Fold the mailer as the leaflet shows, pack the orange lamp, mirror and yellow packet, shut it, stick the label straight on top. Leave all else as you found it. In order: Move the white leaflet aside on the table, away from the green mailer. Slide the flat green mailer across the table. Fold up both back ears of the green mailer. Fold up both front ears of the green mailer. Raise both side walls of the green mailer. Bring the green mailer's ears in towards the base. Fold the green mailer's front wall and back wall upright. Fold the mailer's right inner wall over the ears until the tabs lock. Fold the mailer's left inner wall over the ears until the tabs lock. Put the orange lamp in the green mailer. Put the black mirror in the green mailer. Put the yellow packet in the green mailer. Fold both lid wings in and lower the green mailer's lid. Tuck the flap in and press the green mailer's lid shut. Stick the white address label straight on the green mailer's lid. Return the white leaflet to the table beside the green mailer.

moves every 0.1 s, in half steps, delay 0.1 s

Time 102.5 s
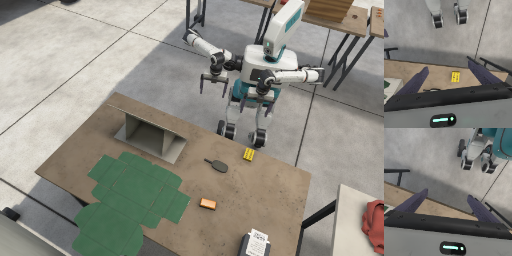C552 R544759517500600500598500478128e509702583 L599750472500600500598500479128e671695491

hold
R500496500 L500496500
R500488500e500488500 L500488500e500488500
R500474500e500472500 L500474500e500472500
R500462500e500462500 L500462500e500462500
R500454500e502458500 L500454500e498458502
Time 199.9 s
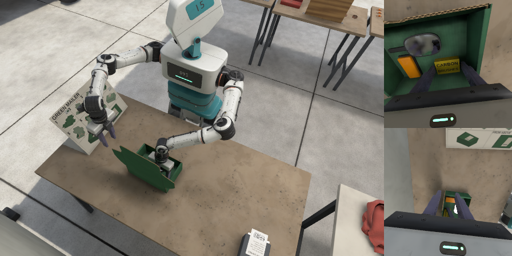C552 R410740415500600500551500586045e405683490 L466795390487597478587500450084e544702409

L528384521502512498500
L548392515501528494497
L567404507503548490500e576450498
L581412502505562487500e589458503
L586416497505568487500e591466509
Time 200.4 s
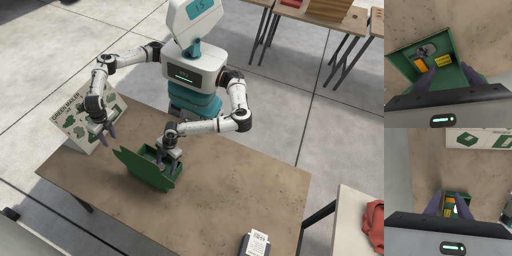C552 R410739415500600500551500586045e405683490 L481764394486598484565497424080e564684409

L581422488505574485497
L567424469504580483500
L543436445504584481497
L514452422504586483500
L497464414504582483497e429496495
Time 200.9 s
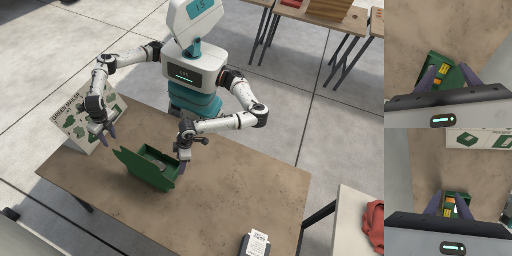C552 R410739415500600500551500586045e405683490 L495746385491599495503495400074e575681410

L489470415503576486500e411492499
L488474423501566488497
L493486452499540492500
L498496482498514496497
hold
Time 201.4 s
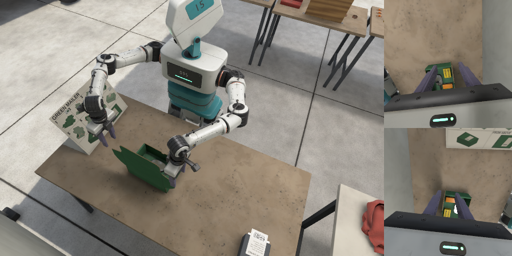C552 R410740415500600500551500586045e405683490 L493739367500600501450501413065e554680410

L500502500498500500497
hold
L500500498500498500497
hold
L500500500500500500497
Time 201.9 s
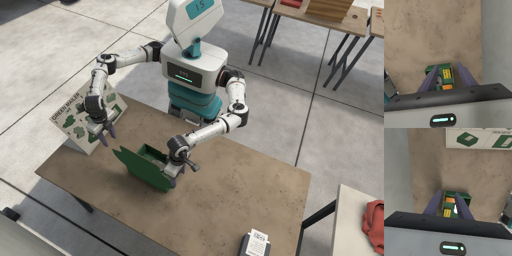C552 R410740415500600500551500586045e405683490 L494739367500600500450500413059e554680410

hold
L500500500500500500497
hold
L500500500500500500497
hold
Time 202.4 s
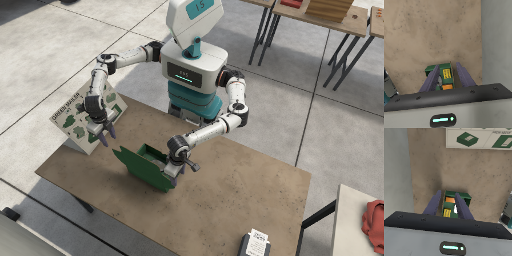C552 R410740415500600500551500586045e405683490 L494739367500600500450500413050e554680410

L500500500500500500497
hold
R508508495500500500495 L490508505500500500492
R522522484 L475524511
R532534475 L463534514
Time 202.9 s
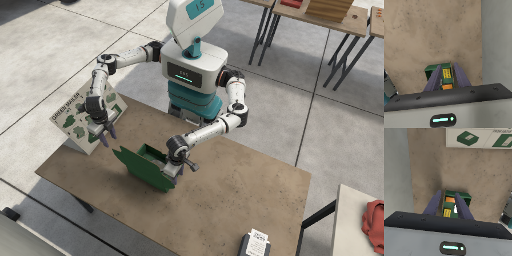C552 R411741414500600500551500586045e405683489 L492741367500600500450500413039e554681410

R533536472 L461536514
R526540479 L469540511
R511550491 L484550506
R502544498 L498544500
R500522500
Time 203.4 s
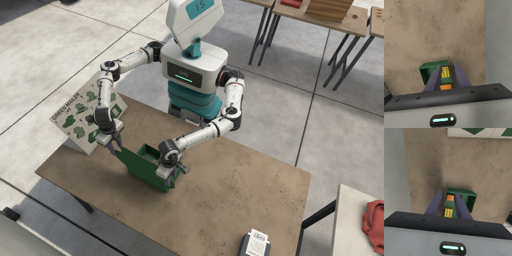C552 R417753409500600500551500586040e409690484 L485753370500600500450500413039e549687410

L500504500
hold
R500500500500498500460 L500500500500500500460
hold
hold
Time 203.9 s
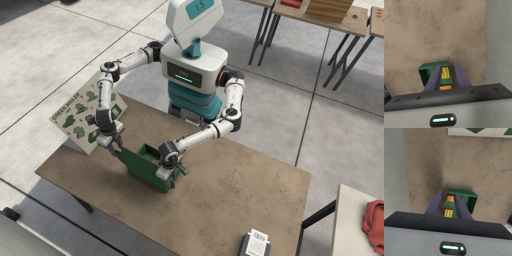C552 R417754409500600500550500587040e409690484 L485754370500600500450500413039e549688409

hold
hold
hold
R500500500
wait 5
R502500502 L500498502
R502500504
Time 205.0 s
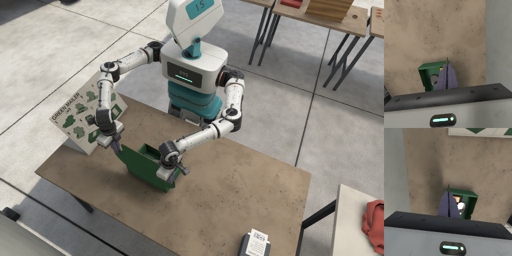C552 R417754409500600500550500587002e409690484 L485754370500600500450500413002e549688409

L500498502
hold
hold
R507500509500536500500 L503500514500464500500e512488501
R516500520500572500500e487490513 L507500525500428500500e526482499
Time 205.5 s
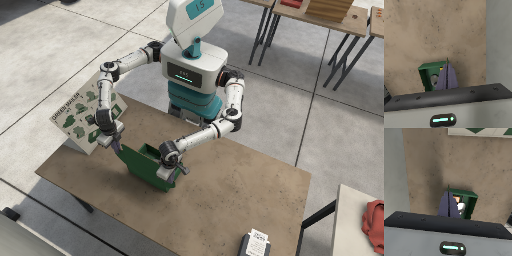C552 R418754410500600500553500585002e408690484 L485754371500600500453500412002e549687409

R527500523498592500500e484484516 L506500536498410502500
R534500523498602500500 L500500540498398502500
R542502518496606500500 L495500545498394504500
R544504514492604499500 L491502545495394509500e522482502
R547506511486602499500 L487504546491398513500e526480503
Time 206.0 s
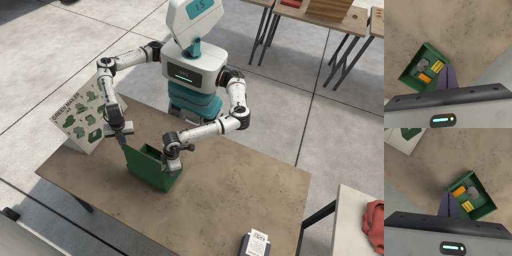C552 R427754416497600495600503500002e403687490 L486754382497600495550497413002e558682409

R547510511478596500500 L487508546488404519500e528482503
R544516514470580503500 L490514543482420524500e535482505
R538520518464562506500 L496518541477438529500e539482506
R531530527459534512500 L508528537469464529500
R524538534456512521500e486498518 L518536536459488528500
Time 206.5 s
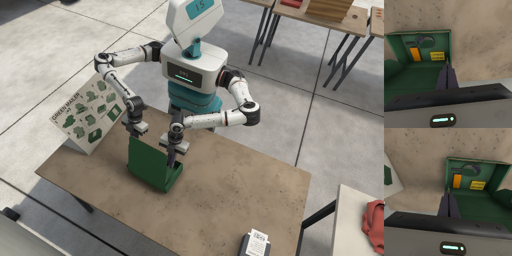C552 R437759420482594470580496440002e399685495 L484759393483594469592504462002e569678410

R520544534454502525500e498508500 L520544534454498525500
R517548532456502525500e508526481 L517546530456500525500
R515550527456502525500e522548462 L515548525456500525500
R512550521458500524500e533566452 L512548519458498522500e472592481
R509546513462500520500e538572454 L505542514464498522500e473608489
